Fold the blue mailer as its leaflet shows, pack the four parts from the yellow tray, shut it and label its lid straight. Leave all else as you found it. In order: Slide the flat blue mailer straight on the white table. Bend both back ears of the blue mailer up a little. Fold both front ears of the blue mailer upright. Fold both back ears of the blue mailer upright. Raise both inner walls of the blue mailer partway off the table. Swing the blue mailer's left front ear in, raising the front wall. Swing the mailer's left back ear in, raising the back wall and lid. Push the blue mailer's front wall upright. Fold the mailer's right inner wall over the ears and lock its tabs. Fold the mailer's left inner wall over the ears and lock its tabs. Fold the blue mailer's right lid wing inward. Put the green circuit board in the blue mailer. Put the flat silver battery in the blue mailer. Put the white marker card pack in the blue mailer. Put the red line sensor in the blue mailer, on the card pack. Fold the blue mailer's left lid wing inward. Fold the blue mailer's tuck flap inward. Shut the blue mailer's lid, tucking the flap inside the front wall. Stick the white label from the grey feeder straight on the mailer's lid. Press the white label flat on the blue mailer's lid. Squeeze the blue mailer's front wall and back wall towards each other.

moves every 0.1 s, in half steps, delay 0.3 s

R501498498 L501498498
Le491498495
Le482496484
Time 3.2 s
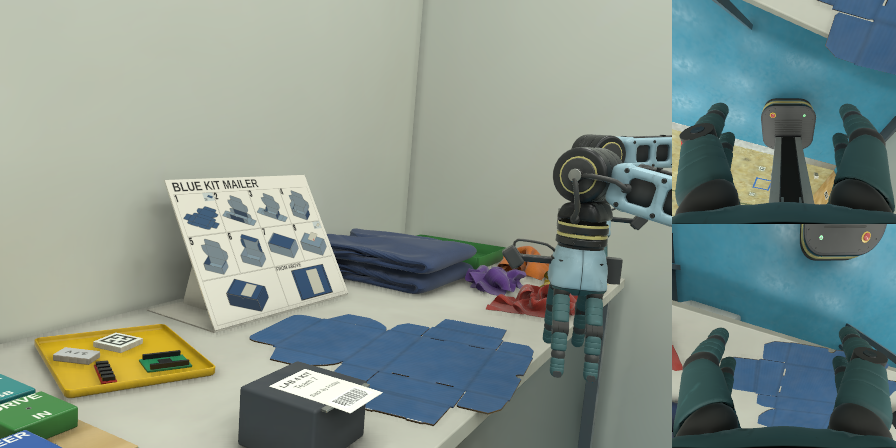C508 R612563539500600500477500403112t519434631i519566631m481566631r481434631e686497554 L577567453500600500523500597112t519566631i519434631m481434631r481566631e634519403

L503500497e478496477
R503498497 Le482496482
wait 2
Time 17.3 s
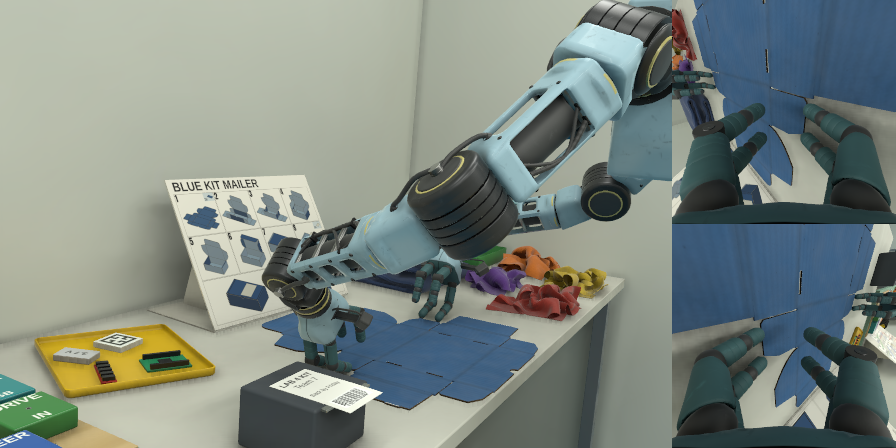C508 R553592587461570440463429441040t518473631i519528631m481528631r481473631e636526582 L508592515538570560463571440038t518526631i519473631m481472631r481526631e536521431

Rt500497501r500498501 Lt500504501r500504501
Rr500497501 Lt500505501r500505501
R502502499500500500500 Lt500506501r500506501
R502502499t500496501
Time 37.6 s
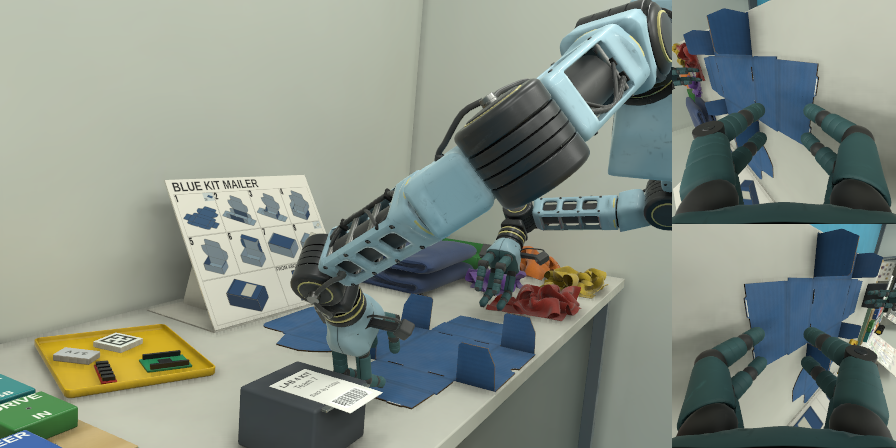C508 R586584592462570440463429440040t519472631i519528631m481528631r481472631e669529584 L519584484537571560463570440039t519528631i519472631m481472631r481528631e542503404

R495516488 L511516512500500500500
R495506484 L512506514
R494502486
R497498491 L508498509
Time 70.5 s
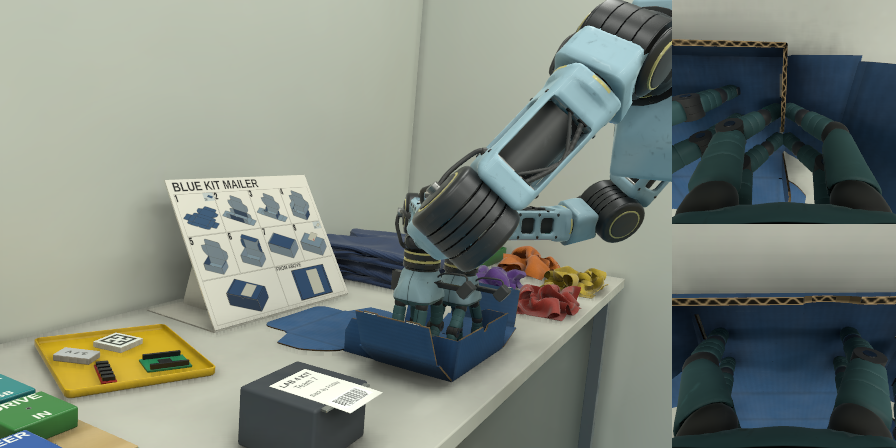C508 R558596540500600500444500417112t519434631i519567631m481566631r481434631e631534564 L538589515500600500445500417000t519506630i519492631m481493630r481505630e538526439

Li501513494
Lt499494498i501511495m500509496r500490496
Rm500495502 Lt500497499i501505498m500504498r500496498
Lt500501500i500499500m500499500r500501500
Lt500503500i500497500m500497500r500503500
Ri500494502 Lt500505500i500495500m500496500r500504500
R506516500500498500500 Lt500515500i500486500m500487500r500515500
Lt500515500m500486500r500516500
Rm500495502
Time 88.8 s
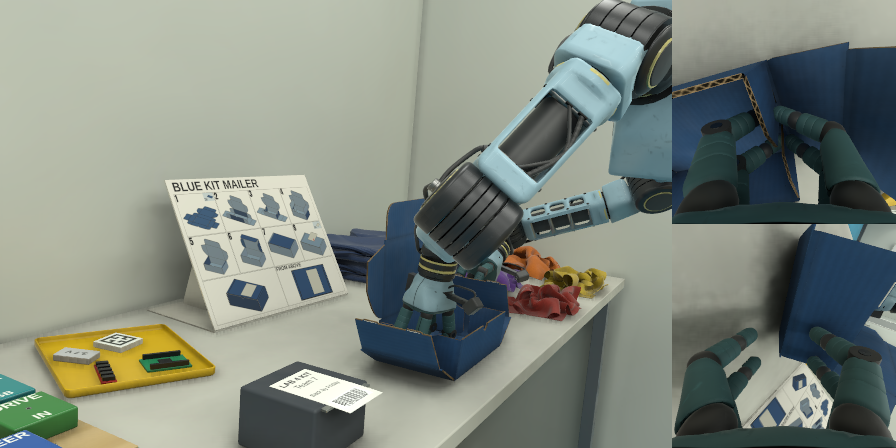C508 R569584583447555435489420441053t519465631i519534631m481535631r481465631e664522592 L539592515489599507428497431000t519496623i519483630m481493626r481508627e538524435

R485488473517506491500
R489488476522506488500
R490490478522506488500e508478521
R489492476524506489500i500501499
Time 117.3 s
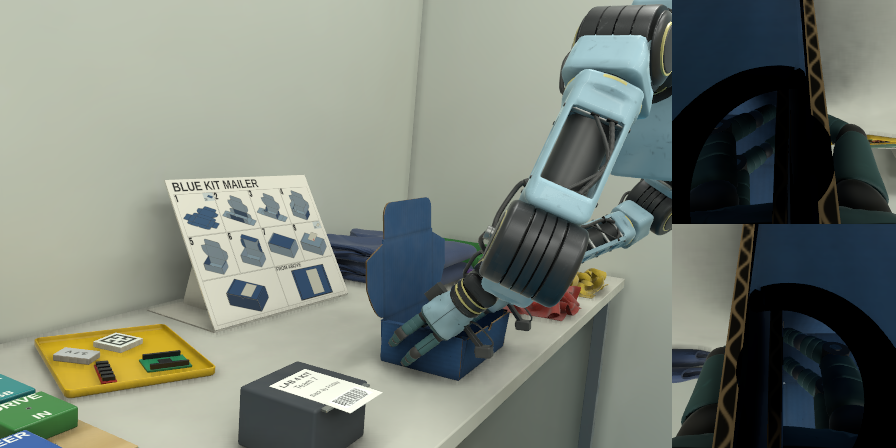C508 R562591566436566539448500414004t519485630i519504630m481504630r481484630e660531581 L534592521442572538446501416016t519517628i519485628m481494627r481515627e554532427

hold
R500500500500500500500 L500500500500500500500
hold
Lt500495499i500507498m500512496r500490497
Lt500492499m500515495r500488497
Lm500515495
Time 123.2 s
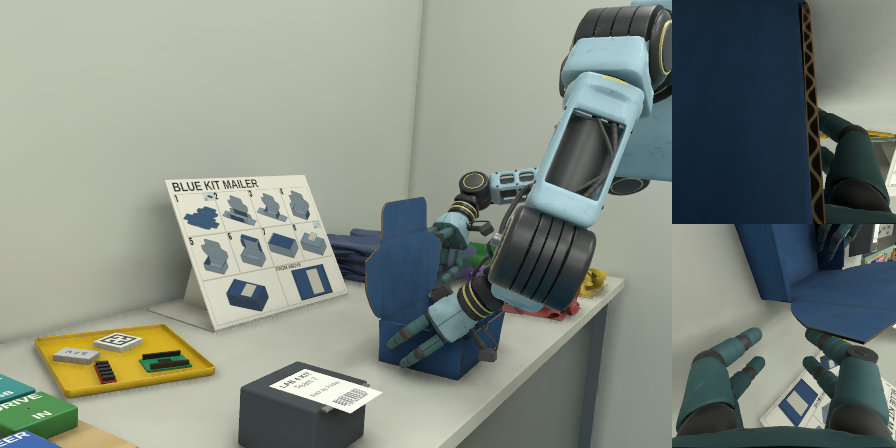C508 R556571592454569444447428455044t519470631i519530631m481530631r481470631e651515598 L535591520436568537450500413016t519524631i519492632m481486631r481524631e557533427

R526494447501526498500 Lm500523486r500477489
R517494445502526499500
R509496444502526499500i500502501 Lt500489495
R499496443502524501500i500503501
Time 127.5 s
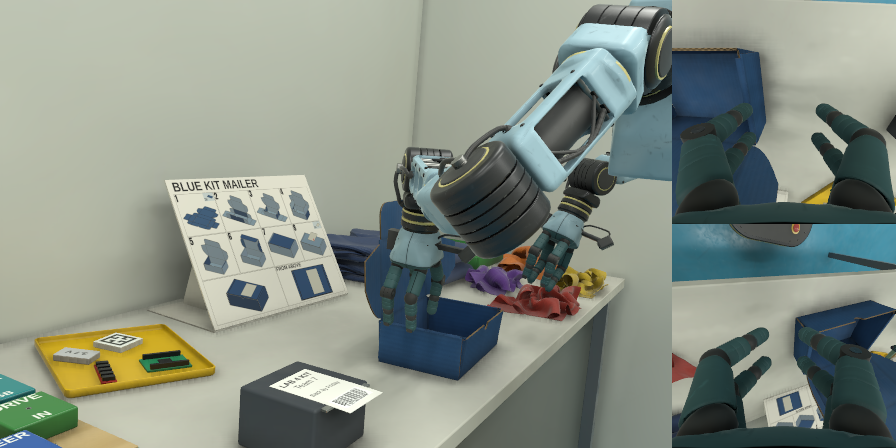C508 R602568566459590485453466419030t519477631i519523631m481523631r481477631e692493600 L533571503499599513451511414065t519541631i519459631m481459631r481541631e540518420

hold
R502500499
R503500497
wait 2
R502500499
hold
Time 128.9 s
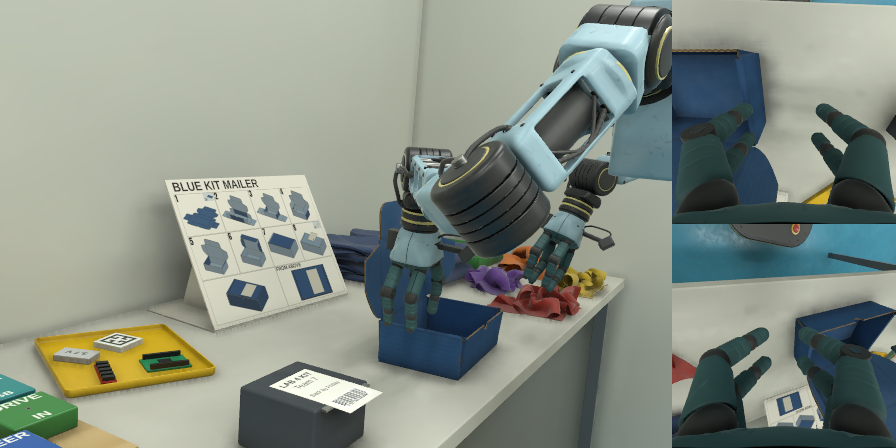C508 R602569566459590485453465419030t519477631i519523631m481523631r481477631e692493599 L533571503499599512451510414065t519541631i519459631m481459631r481541631e540518420

R500500506502496501500 L507498496500496500500 B500506493
R500500506500494500500 L509500497500496500500 B500507491
R500500506 L509500497500494500500 B500508490
R500498508500494500500 L511500497500494500500 B500509489
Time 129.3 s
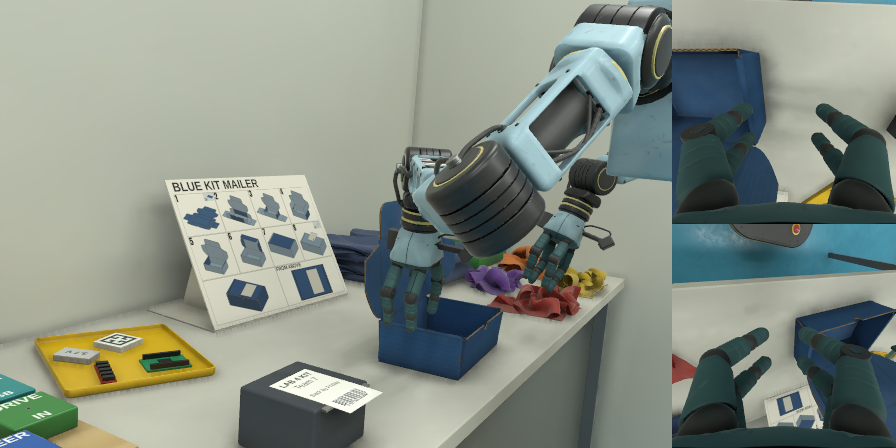C508 R602569566459590486453465419030t519477631i519523631m481523631r481477631e693493598 L533571503499599513450511414065t519541631i519459631m481459631r481541631e538518419

R499498510 L512500495500494500500 B499509488
R498498512502494501500 L514500496500494500500 B499510487
R498500512500494500500 L514500496500494500500 B500511486
R500500515500492500500 L516498496500494500500 B500512485
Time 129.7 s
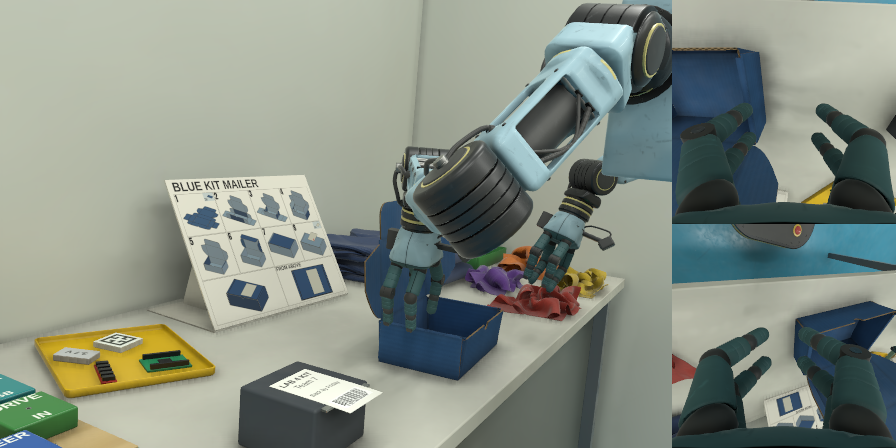C508 R602569566459590485453465419030t519477631i519523631m481523631r481477631e694492594 L533571503499599513451511414065t519541631i519459631m481459631r481541631e535518419

R497500516500492500500 L514500496500492500500 B500513484
R497498516500492500500 L516500496500492500500 B500514483
R498498514500492500500 L518500495500492500500 B500515482
R497498516500492500500 L518498495500492500500 B500515481
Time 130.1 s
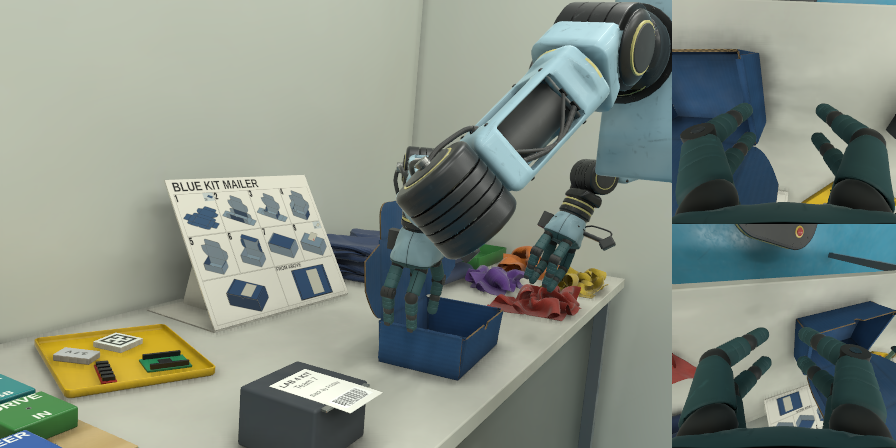C508 R602569566459590486453466419030t519477631i519523631m481523631r481477631e695492588 L533571503499599513450510414065t519541631i519459631m481459631r481541631e530519420

R499500518502490501500 L518498495500490500500 B500515480
R499500518502490501500 L518498495500490500500 B500516480
R498500520500490500500 L520500496500490500500 B499516479
R497498518500490500500 L520500496500490500500 B499517479
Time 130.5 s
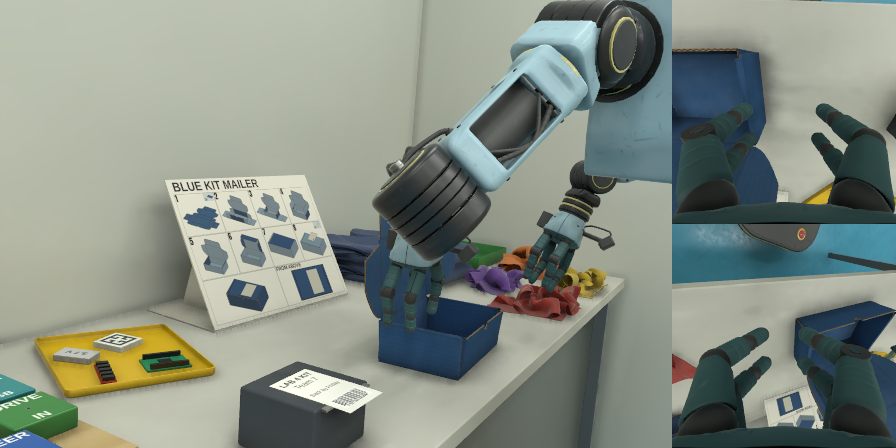C508 R602569566459590485453465419030t519477631i519523631m481523631r481477631e696491581 L533571503499599513450510414065t519541631i519459631m481459631r481541631e524520420

R497498518500490500500 L521500494500490500500 B500517478
R498498520500490500500 L523500494500490500500 B500518478
R496500522500490500500 L520500496500490500500 B500518478
R497500522500490500500 L522500496500490500500 B500518478
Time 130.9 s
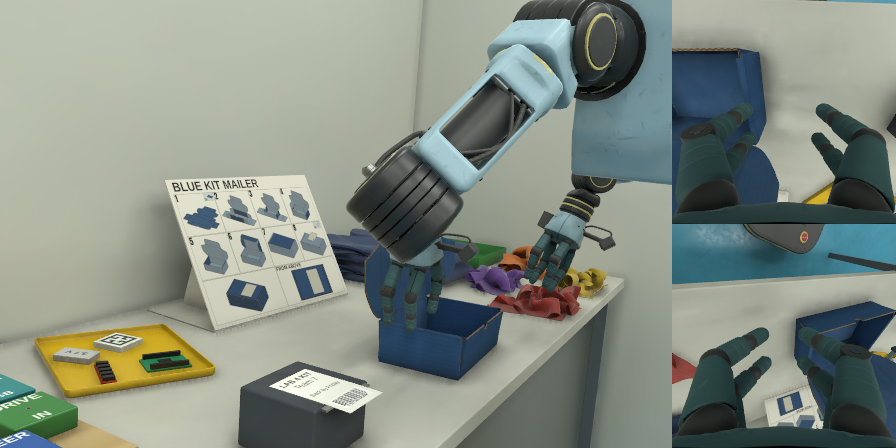C508 R603569566459590486453466419030t519477631i519523631m481523631r481477631e697491572 L533571503499599513450510414065t519541631i519459631m481459631r481541631e518521422

R498500520500490500500 L523498494500490500500 B500518477
R498498520502490501500 L523500494500488500500 B500518476
R497498522502488501500 L523500494500488500500 B500519477
R496498520500488500500 L520500496500488500500 B500519477
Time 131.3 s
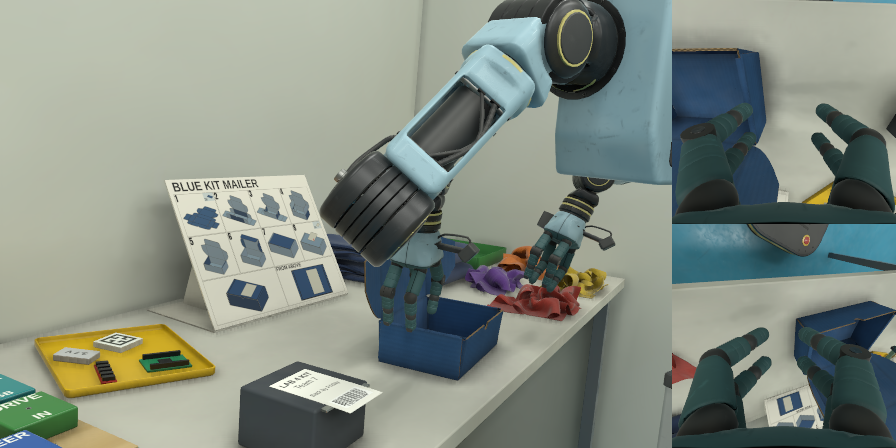C508 R602569566459590485453465419030t519477631i519523631m481523631r481477631e696492563 L533571503499599512450510414065t519541631i519459631m481459631r481541631e511523424

R496500522500488500500 L520498496501490498500 B499518477
R496500520500490500500 L521498494501490498500 B499518477
R498498520500490500500 L523498494500490500500 B500518478
R498498520500490500500 L523500494500490500500 B500518478
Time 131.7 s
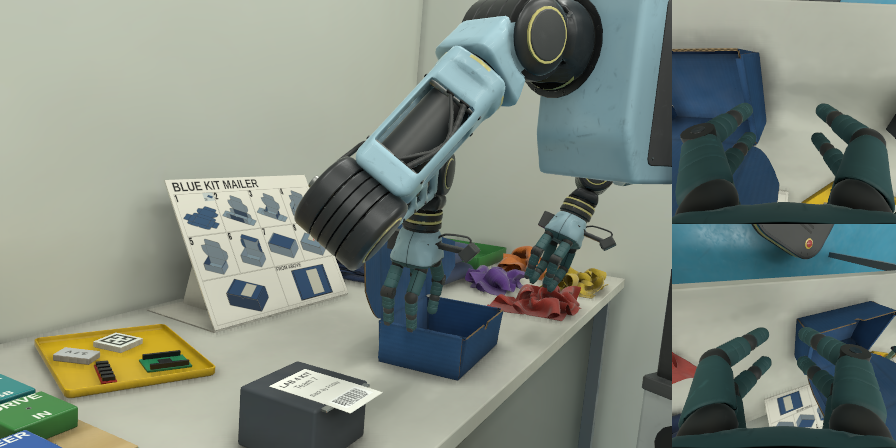C508 R603569566459590486453466419030t519477631i519523631m481523631r481477631e695493554 L533571503498599512450510414065t519541631i519459631m481459631r481541631e504525427

R496498522500490500500 L520500496500490500500 B500517478
R496500520502490501500 L520500496500490500500 B500517478
R496500520502490501500 L520500496500490500500 B500517479
R497498518502490501500 L518500495500490500500 B500516480
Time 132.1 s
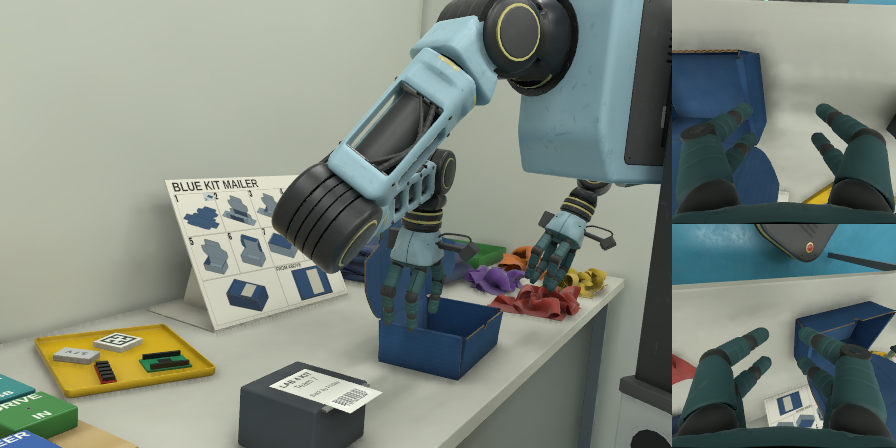C508 R603568566459590485453465419030t519477631i519523631m481523631r481477631e692495546 L533571503499599512450510414065t519541631i519459631m481459631r481541631e498527430

R497498518500490500500 L518500495500490500500 B500516480
R497498516501492498500 L518498495502490501500 B500515481
R497500516500492500500 L518498495502490501500 B499515481
R497500516500492500500 L516500495500492500500 B499514482
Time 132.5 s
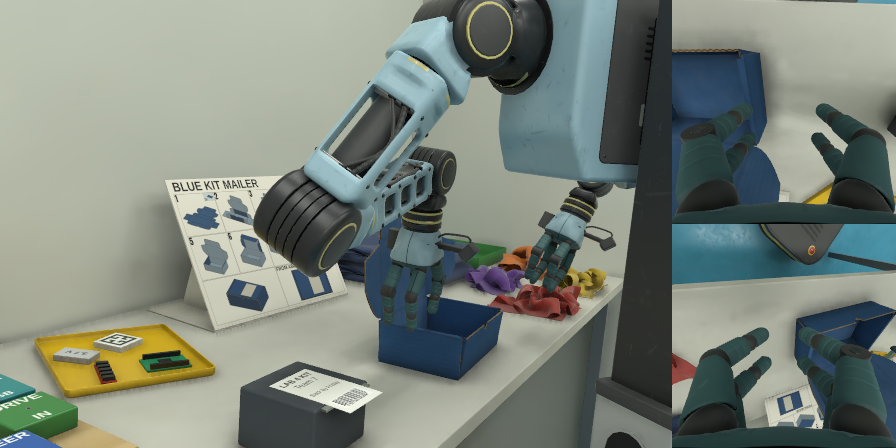C508 R603569566458590486453465419030t519477631i519523631m481523631r481477631e689496538 L533571504499599512450510414065t519541631i519459631m481459631r481541631e493529433

R498498514502492501500 L516500495500492500500 B500513483
R498498514500492500500 L514500496500492500500 B500512485
R498500514500494500500 L513500498 B500512486
R498500514500494500500 L514500496500494500500 B500511486
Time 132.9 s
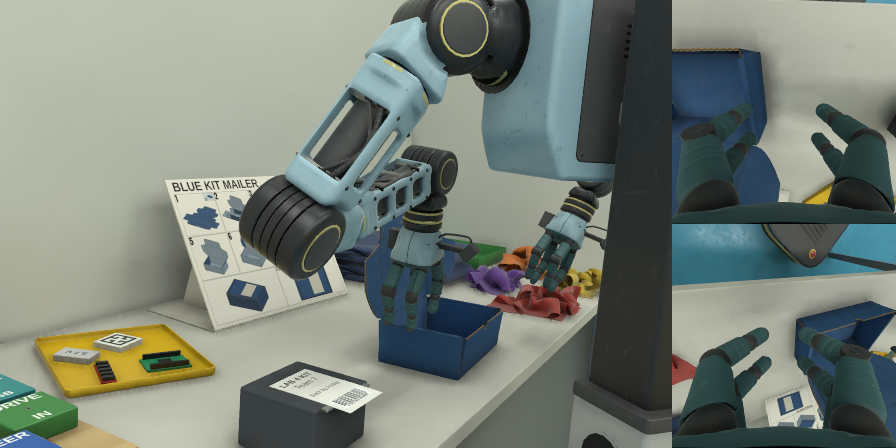C508 R603569566459590485453465419030t519477631i519523631m481523631r481477631e686498532 L534571504499599513450510414065t519541631i519459631m481459631r481541631e489531436

R499498510502494499500 L512498495500494500500 B500510487
R499498510502494499500 L510498495500494500500 B500509488
R500498508500494500500 L511498497501494498500 B500509490
R498500508500496500500 L509500497 B500508491
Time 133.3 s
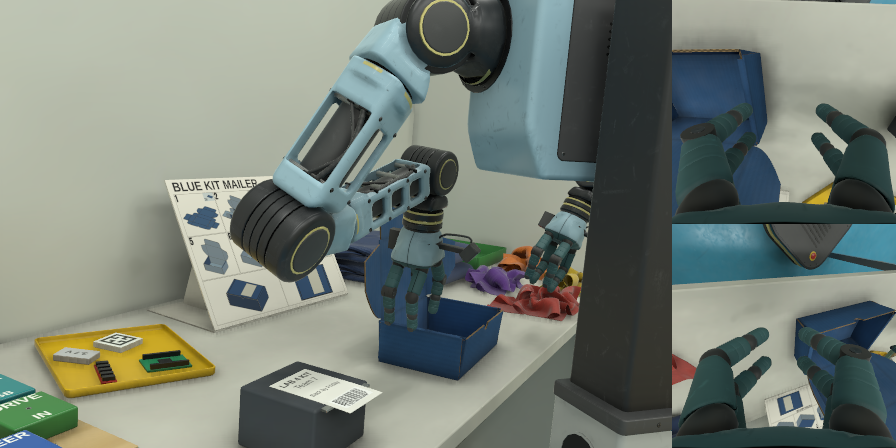C508 R603569566458590485453465419030t519477631i519523631m481523631r481477631e683499528 L534571504499599513450510414065t519541631i519459631m481459631r481541631e486532439

R498500506500496500500 L507500498500496500500 B499506492
R499498504 L505500497 B499505493
R501498502 L506500495 B500504494
R499498502500498500500 L506500495500498500500 B500504496
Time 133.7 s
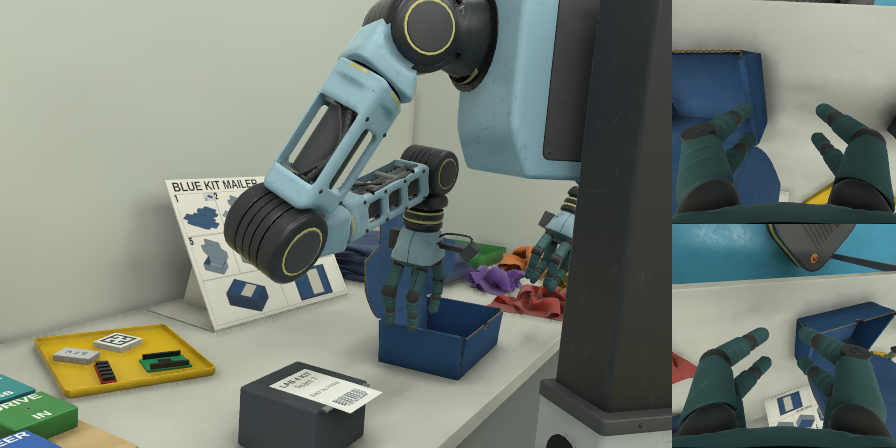C508 R603569566459590485453465419030t519477631i519523631m481523631r481477631e681500525 L534571504499599513451511414065t519541631i519459631m481459631r481541631e484533441

R497500503 B500502497
hold
hold
hold
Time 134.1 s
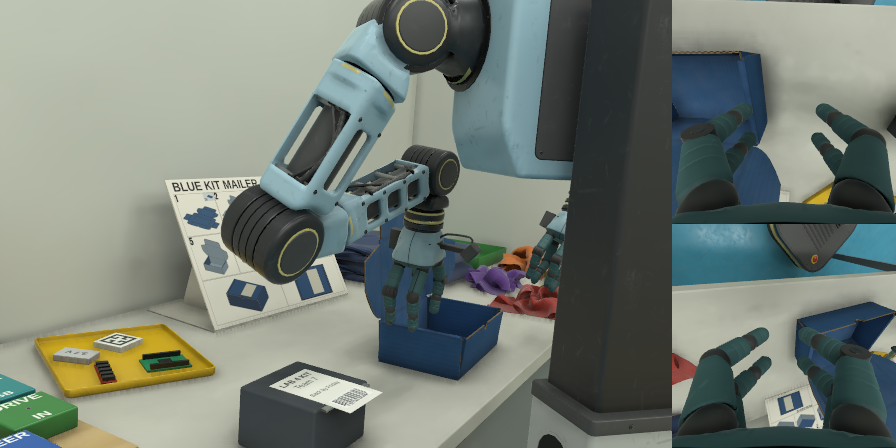C508 R603569566459590486453466419030t519477631i519523631m481523631r481477631e680500523 L534571503499599513450510414065t519541631i519459631m481459631r481541631e483534443

L499500496499516502500
L495500494499532502500
L494500494499544502500
L494500494499548502500
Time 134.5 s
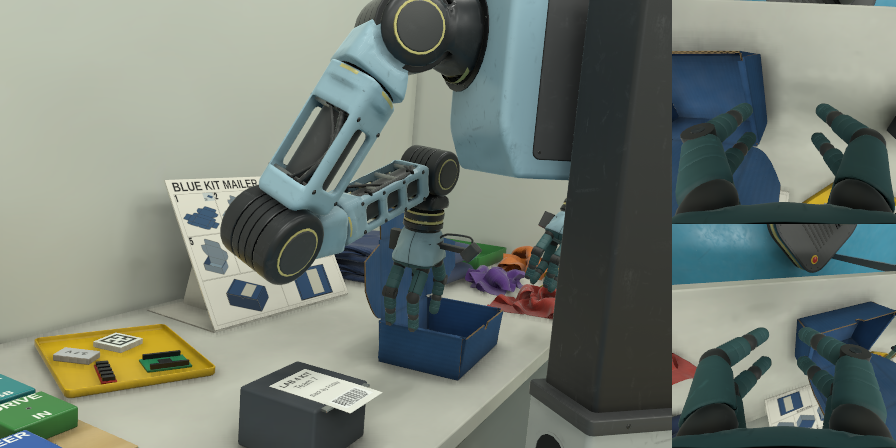C508 R603569567459590485453465419030t519477631i519523631m481523631r481477631e679501523 L534571503499599512450510414065t519541631i519459631m481459631r481541631e483534443

L496500493499550502500
L496500493501550502500
L496500493501548502500
L495500494499548502500
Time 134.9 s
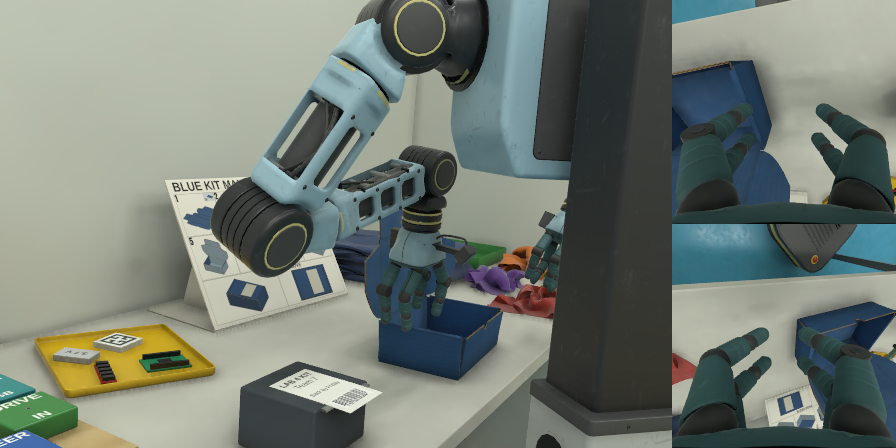C508 R603569567459590485453465419030t519477631i519523631m481523631r481477631e679501523 L533571503500599512433509426065t519541631i519459631m481459631r481541631e480532444

L495500494499548504500
L495500494499548504500
L496500493499548504500
L496500493499548502500
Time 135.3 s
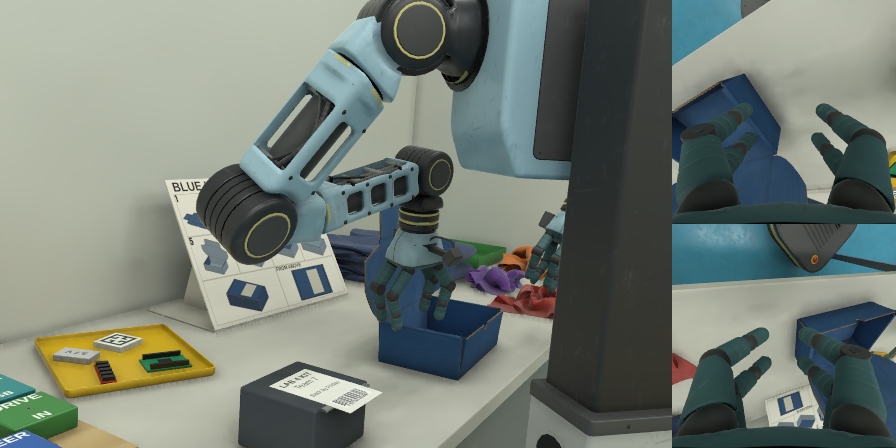C508 R603569566459590485453465419030t519477631i519523631m481523631r481477631e679501523 L533571502502599512414508449065t519541631i519459631m481459631r481541631e475529445

L496500493499548502500
L496500493499548502500
L495500494499548502500
L495500494499550502500
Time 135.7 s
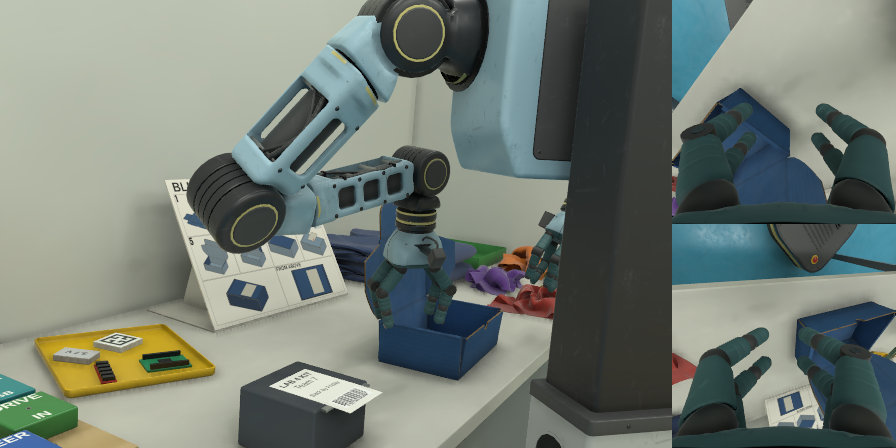C508 R603569567459590485453465419030t519477631i519523631m481523631r481477631e679501523 L532571501503599511403506476065t519541631i519459631m481459631r481541631e472526448

L495500494499550504500
L496500493501548504500
L496500493499548502500
L496500493499548502500
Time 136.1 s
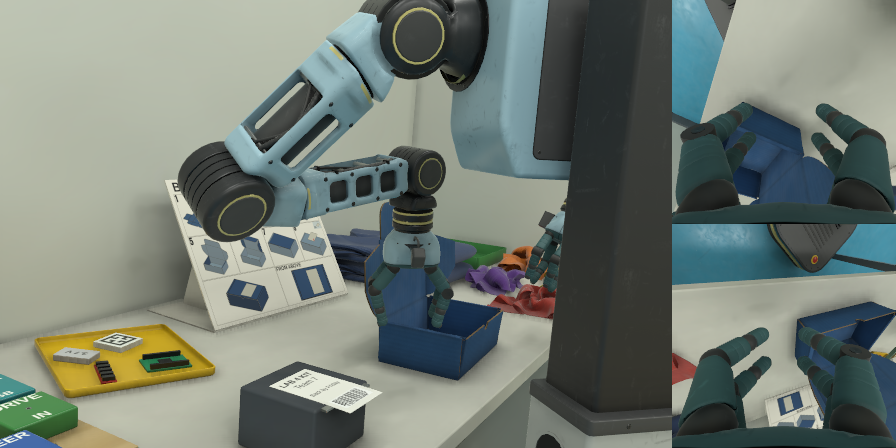C508 R603569566459590485453465419030t519477631i519523631m481523631r481477631e679501523 L532571500505599510400504504065t519541631i519459631m481459631r481541631e468523449

L495500494499548502500
L495500494501548502500
L495500494499548502500
L496500493499548504500
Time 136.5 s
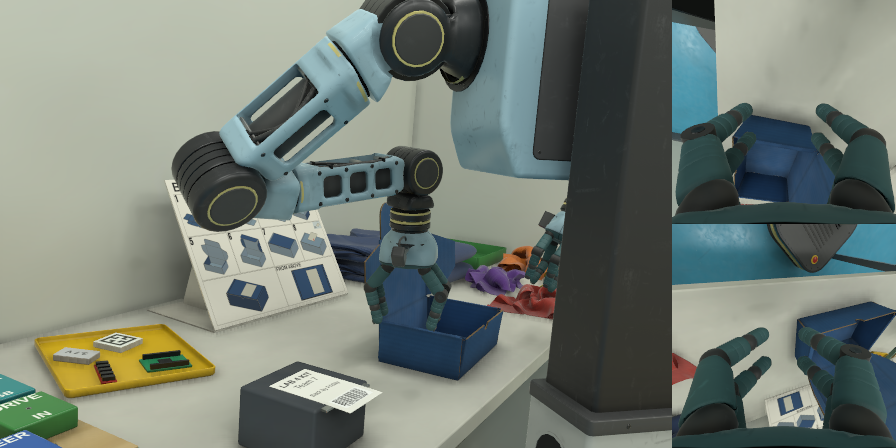C508 R603569566459590485453465419030t519477631i519523631m481523631r481477631e679501523 L531571499505600508406502533065t519541631i519459631m481459631r481541631e466520451

L495500494499548504500
L496500493499548504500
L495500494499548502500
L495500494499548502500
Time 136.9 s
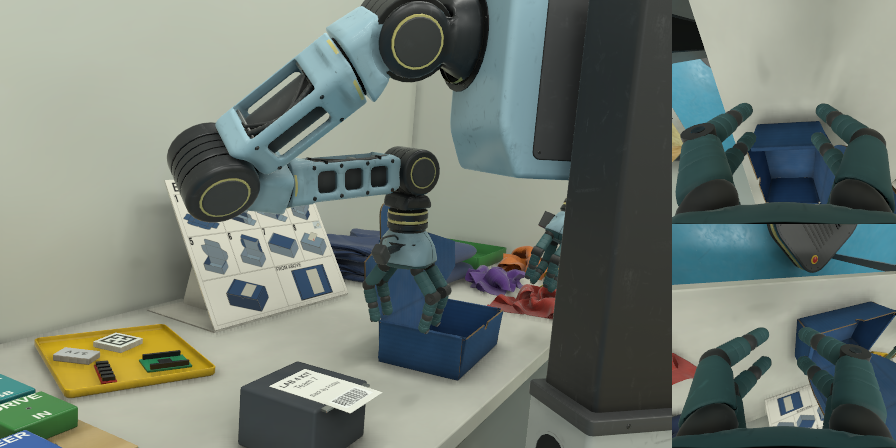C508 R603569566459590485453466419030t519477631i519523631m481523631r481477631e679501523 L530571499506600506419501559065t519541631i519459631m481459631r481541631e464518452

L495500494501548502500
L495500494501548502500
L494500492501550502500
L494498494499550504500
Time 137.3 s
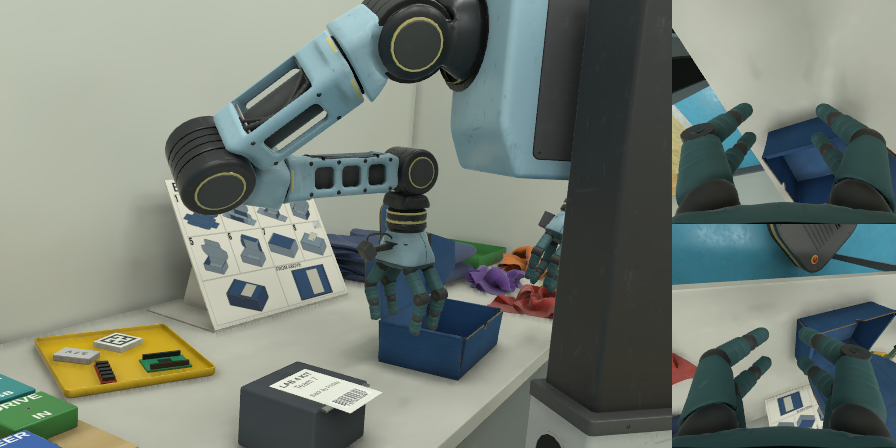C508 R603569566459590485453465419030t519477631i519523631m481523631r481477631e679501523 L530571498505600504439500579065t519541631i519459631m481459631r481541631e463516454

L494500494499548504500
L494500494499548504500
L494500494499548502500
L494500494499548502500
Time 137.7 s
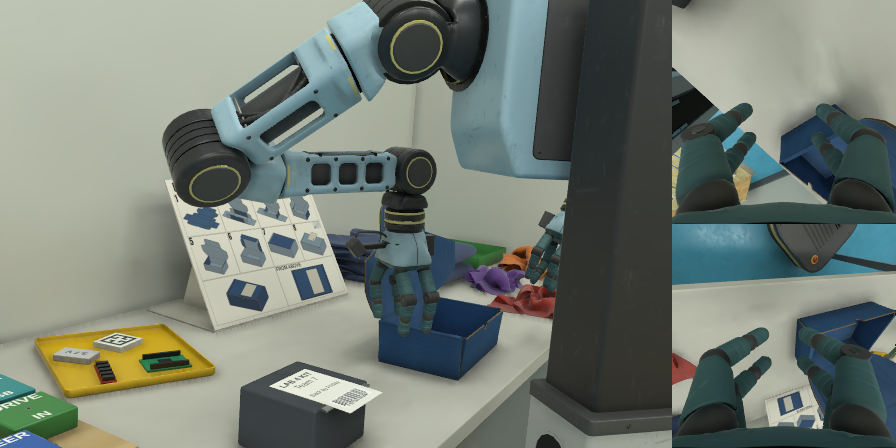C508 R603569566459590485453465419030t519477631i519523631m481523631r481477631e679501523 L529571497505600503465499594065t519541631i519459631m481459631r481541631e461514455

L493500496499548502500
L491500495499548502500
L491500495501548502500
L489500495501548502500
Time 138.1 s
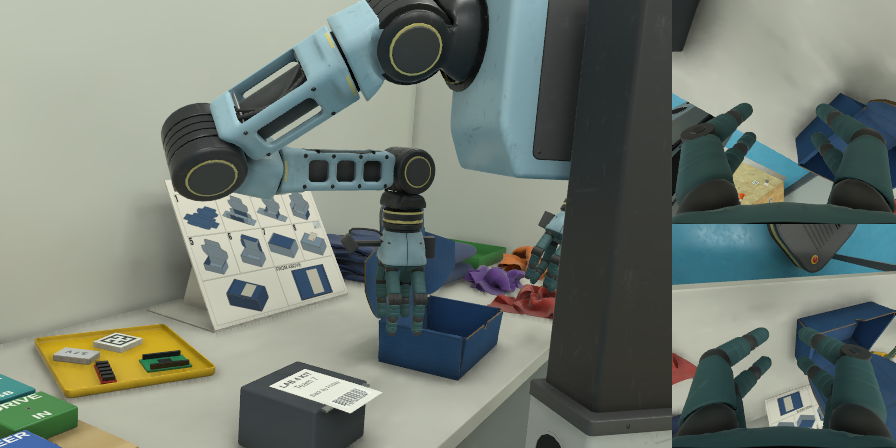C508 R603569566459590485453465419030t519477631i519523631m481523631r481477631e679501523 L528572497503600501493499600065t519541631i519459631m481459631r481541631e460512456

L489500495501548502500
L487500494499548504500
L485500495499548504500
L480500498499550502500
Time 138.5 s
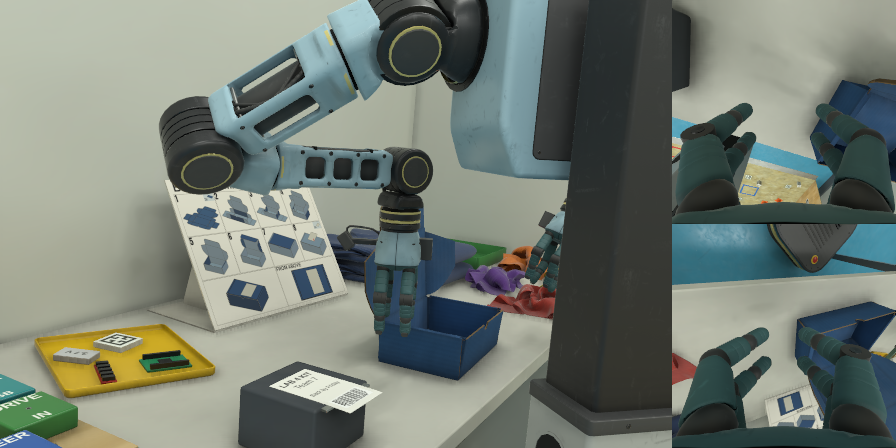C508 R603569566459590485453465419030t519477631i519523631m481523631r481477631e679501523 L526572496502600501522499598065t519541631i519459631m481459631r481541631e459510457

L468500501499550502500
L455502503500548500500
L444502506500548500500
L439502507500546500500e473446477
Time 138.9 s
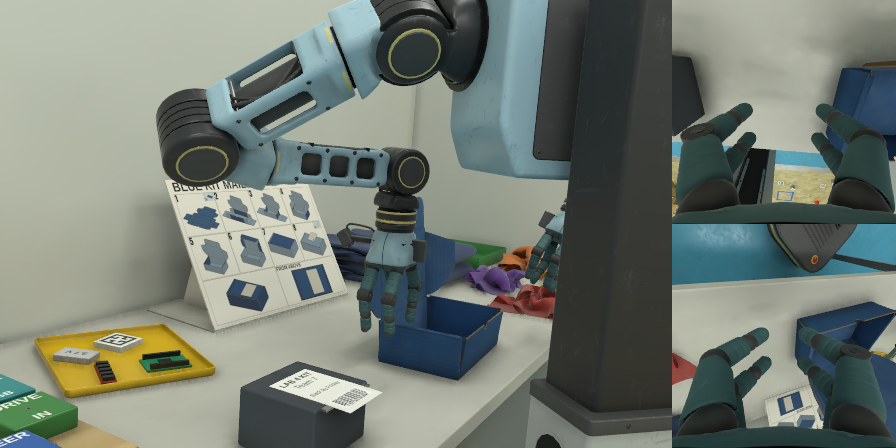C508 R603569566459590485453465419030t519477631i519523631m481523631r481477631e679501523 L524572496500600500549500587065t519541631i519459631m481459631r481541631e458508457

L448500507502540501500e474428504
L461500505502530501500e475410534
L470500503500522500500e479394556
L474500503501520498500e490388566
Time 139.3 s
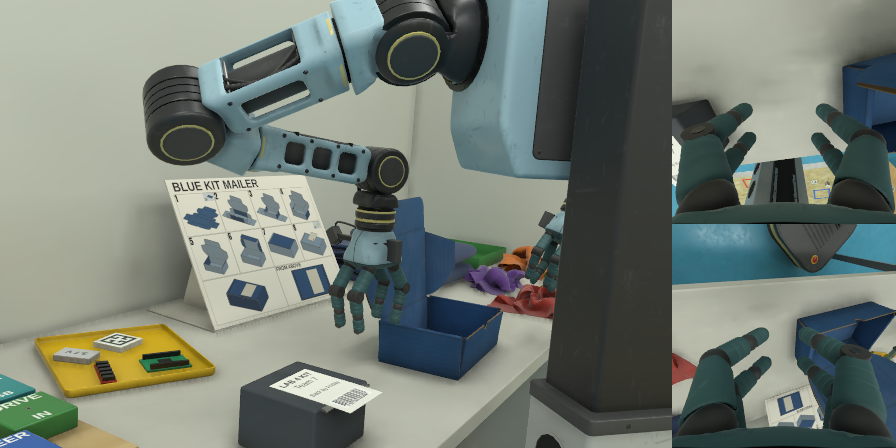C508 R603569566459590485453465419030t519477631i519523631m481523631r481477631e679501523 L515572497500600500572500569065t519541631i519459631m481459631r481541631e454501454

L468500503500520500500e501386571
Re501502498 L466500502499516502500e507402559
L473498500e509436538
Le505474516
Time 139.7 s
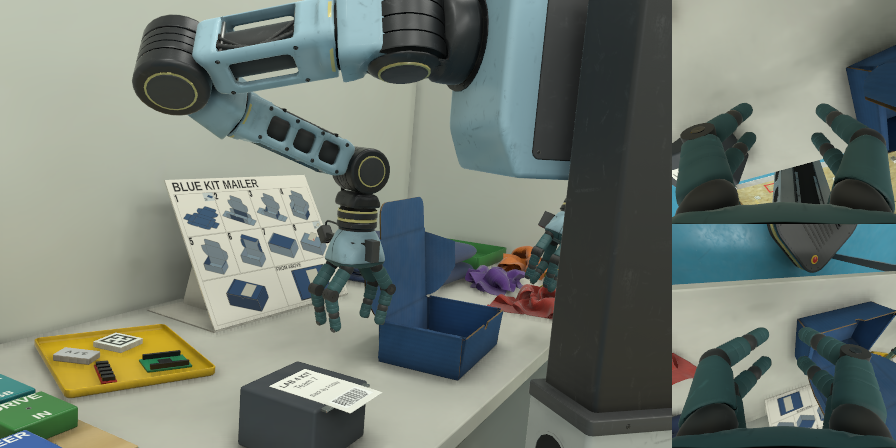C508 R603569567459590485453466419030t519477631i519523631m481523631r481477631e679501523 L510573498501600501583499556065t519541631i519459631m481459631r481541631e450485461

hold
L499500498499502502500
hold
hold
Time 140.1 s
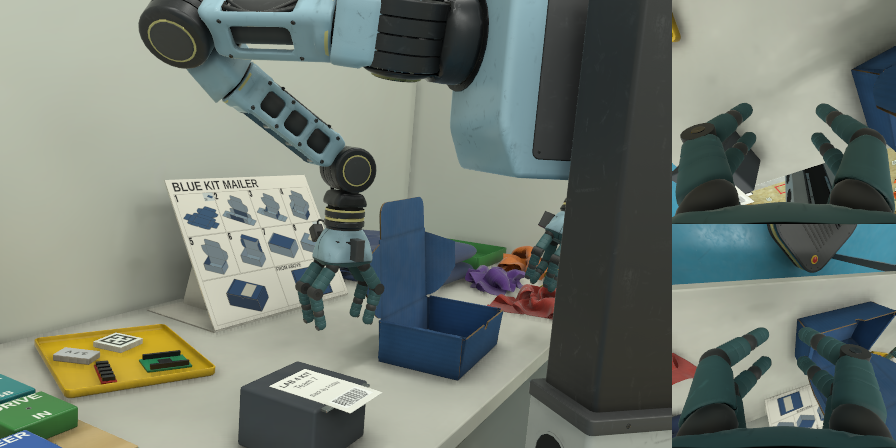C508 R603569567459590485453465419030t519477631i519523631m481523631r481477631e679501523 L505572498500600501586499551065t519541631i519459631m481459631r481541631e451472468

Re498502499 L482498497500462500500e490522457
L462498495500424500500e484542414
L444498491500396500500e482548386
L436498489500388500500e492536395
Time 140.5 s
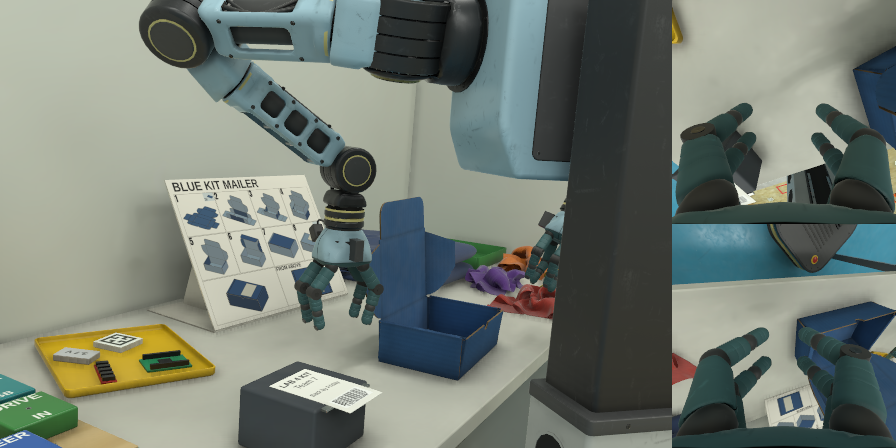C508 R603569566459590485453466419030t519477631i519523631m481523631r481477631e679501522 L505573498500600500587500550065t519541631i519459631m481459631r481541631e451472468

L436498489500388500500e500520416
L440498492499386502500e501506434
L441498495499388502500
L445498496499394502500
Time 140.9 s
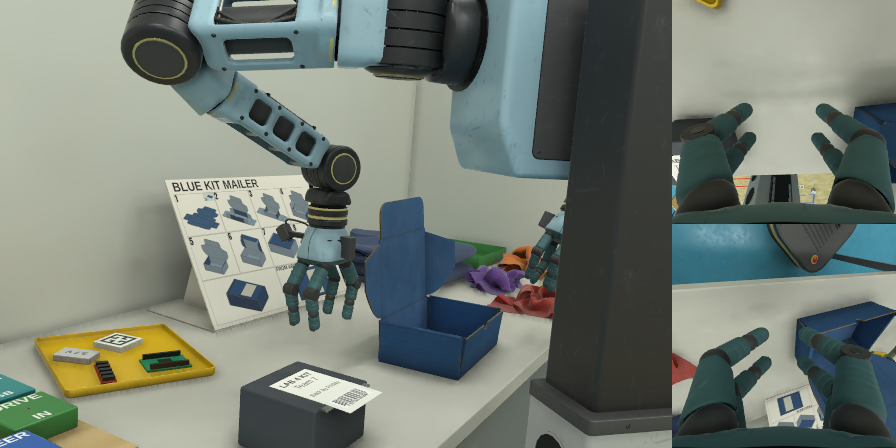C508 R603569566459590485453465419030t519477631i519523631m481523631r481477631e679501522 L498572498500600500552500586065t519541631i519459631m481459631r481541631e449479453

L461500497499424502500
hold
hold
hold
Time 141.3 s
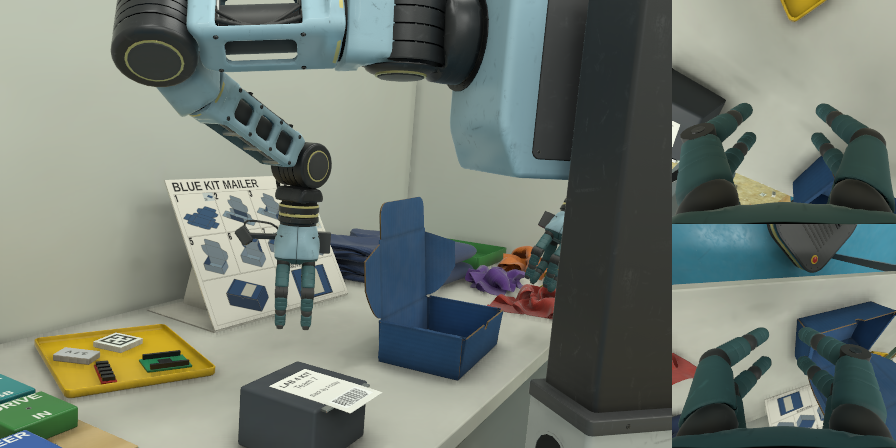C508 R603569567459590485453465419030t519477631i519523631m481523631r481477631e679501522 L487572497500600499488501599065t519541631i519459631m481459631r481541631e449480442

hold
hold
L501498498
L498498499502498501500
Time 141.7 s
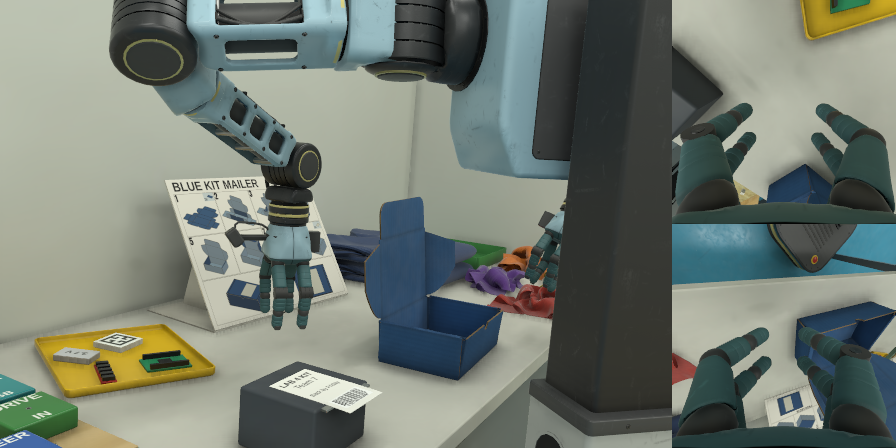C508 R603569566459590485453466419030t519477631i519523631m481523631r481477631e679501522 L485572496500600499470501595065t519541631i519459631m481459631r481541631e449480440

L494498505502492501500
L490498514503482503500
L485498523503470505500
L480496532504458507500e500506521
L475494541506446508500e502514520
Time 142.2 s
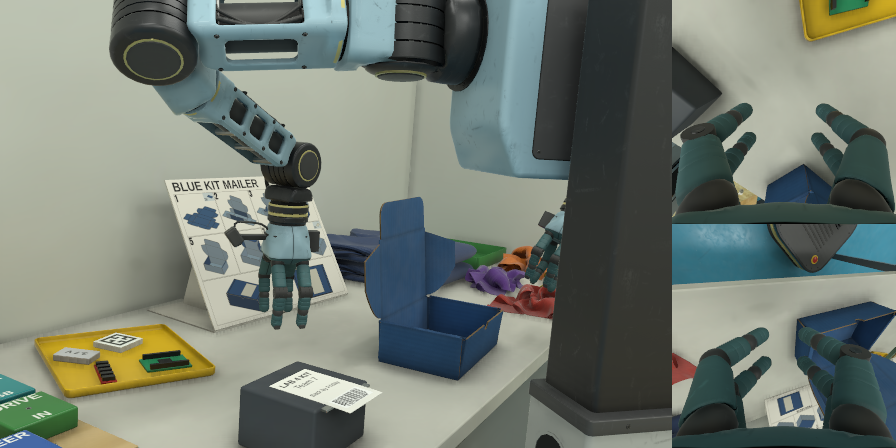C508 R603569566459590485453466419030t519477631i519523631m481523631r481477631e679501522 L484572497499600500468500595065t519541631i519459631m481459631r481541631e449479440

L473494548508434509500e500520521
L474494557510424507500e501524525
L475494561513414504500e502526528
L478492564516404501500e505536525
